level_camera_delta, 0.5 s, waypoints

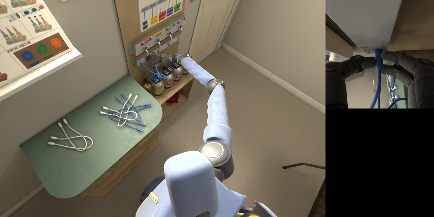R -76 1051 1046, -99 1 -16, 2 100 -10, 7, tips 0 -18 158, 15 12 162, -15 11 159. Base. Camera 1950, 4 88 48, 100 -5 0

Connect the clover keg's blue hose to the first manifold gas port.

R495500501500500500523t500491501i500513498m500514500
